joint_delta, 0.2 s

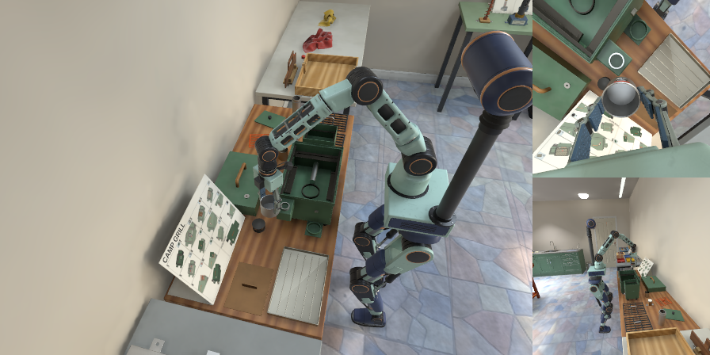R joints -6 34 17 93 -13 54 -25, 531 167 252, 0 -1 -100, -80 60 -1, 71. Torso joints 398. Base. Camera 301 971 1304, 19 -65 -74, -97 -23 -5

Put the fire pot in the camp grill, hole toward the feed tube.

R568443526558507505379490 B500500500
